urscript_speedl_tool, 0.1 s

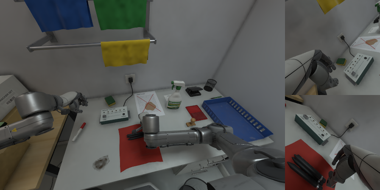R 11 621 367, 9 99 4, -29 -1 96, 11, tips 17 32 122, 18 70 124, 6 46 80, -11 44 71. L -335 450 378, 3 98 17, -14 18 -97, 26, tips 15 -29 134, 25 -72 135, 7 -72 135, -11 -72 131. Base. Head -11 43. Camera 1412, 0 68 73, 100 0 0

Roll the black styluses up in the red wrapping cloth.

speedl(in_tool([-0.053, 0.020, -0.021, -0.04, 0.18, -0.10]), a=5) # right
rq_move(229) # right
set_thumb([0.000, 0.000, 0.000]) # right
set_index([0.000, 0.000, 0.000]) # right
set_middle([0.000, 0.000, 0.000]) # right
set_ring([0.000, 0.000, 0.000]) # right
speedl(in_tool([0.005, -0.001, -0.002, 0.00, 0.00, 0.00]), a=5) # left
rq_move(190) # left
set_thumb([0.000, 0.000, 0.000]) # left
set_index([0.000, 0.000, 0.000]) # left
set_middle([0.000, 0.000, 0.000]) # left
set_ring([0.000, 0.000, 0.000]) # left
set_base([0.000, 0.000, 0.00])
set_head([0.00, 0.00])
